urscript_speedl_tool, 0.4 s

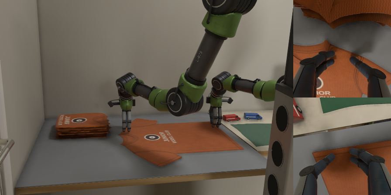R 346 481 1435, 0 100 -1, 11 -1 -99, 36, tips 0 -27 146, 12 26 146, -12 26 146. L -88 481 1353, 0 100 0, -11 0 99, 37, tips 0 28 145, 12 -26 147, -12 -26 147. Base. Camera 1307, 0 24 97, 100 -2 0

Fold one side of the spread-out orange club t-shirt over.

speedl(in_tool([0.000, 0.001, 0.019, 0.00, 0.00, 0.00]), a=5) # right
rq_move(181) # right
set_thumb([0.000, -0.001, -0.003]) # right
set_index([0.000, 0.000, 0.000]) # right
set_middle([0.000, 0.000, 0.000]) # right
speedl(in_tool([0.000, -0.001, 0.019, 0.00, 0.02, 0.00]), a=5) # left
rq_move(183) # left
set_thumb([0.000, 0.000, 0.000]) # left
set_index([0.000, 0.000, 0.000]) # left
set_middle([0.000, 0.000, 0.000]) # left
set_base([0.000, 0.000, 0.000])
